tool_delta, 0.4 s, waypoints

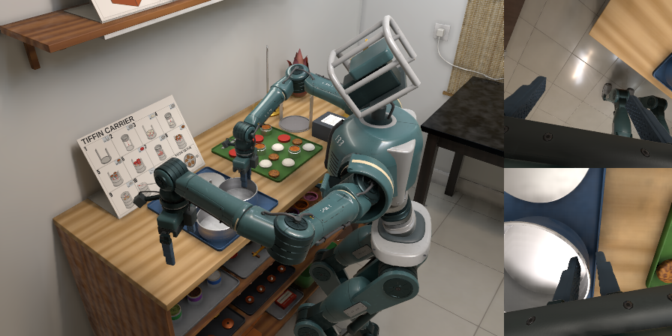R -47 1006 1363, 0 100 0, 40 0 91, 22. L -197 808 843, -1 100 0, 30 1 95, 110. Base. Camera 1050, -1 57 82, 100 3 0

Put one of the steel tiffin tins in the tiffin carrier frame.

R500500501500500500478 L500500500 B500500500
